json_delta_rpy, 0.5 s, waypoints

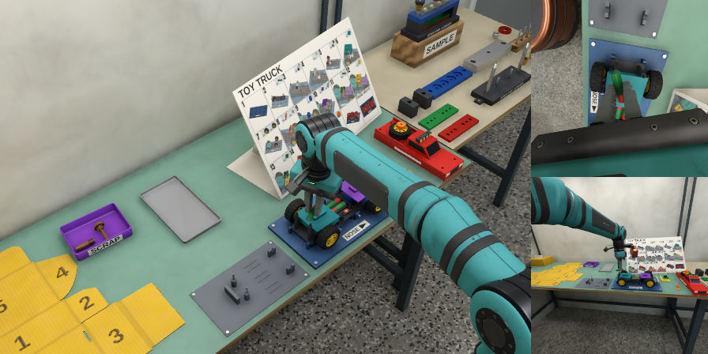R 656 -14 122, 0 1 -100, 82 57 0, 13. Camera -89 504 1098, 64 -33 -70, -47 -88 -1

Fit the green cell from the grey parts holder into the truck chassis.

{"arm": {"position": {"x": 20.8, "y": -102.4, "z": -19.8}, "rotation": {"roll": -0.2, "pitch": -0.1, "yaw": -20.3}, "grip": 0.07}}
